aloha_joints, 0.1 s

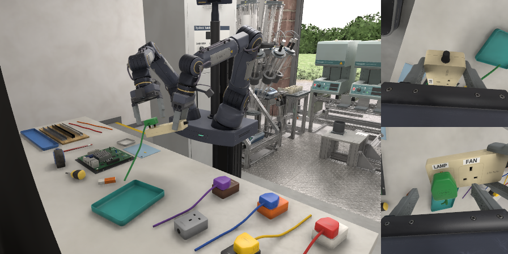R joints -26 56 16 51 -17 64 21, 587 148 205, 18 40 -90, -34 88 33, 100. L joints 12 25 15 82 -19 65 -62, 537 250 186, 16 -16 -97, 92 38 9, 66. Torso joints 452. Camera 1241 934 502, -71 -63 -32, -66 75 -3
[0.211, 0.435, 0.270, 1.438, -0.330, 1.137, -1.076, 0.60, -0.457, 0.981, 0.278, 0.893, -0.305, 1.111, 0.359, 0.91, 0.452]

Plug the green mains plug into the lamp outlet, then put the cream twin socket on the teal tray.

[0.250, 0.417, 0.275, 1.464, -0.253, 1.085, -1.036, 0.50, -0.388, 0.943, 0.334, 0.928, -0.243, 1.050, 0.321, 0.93, 0.452]
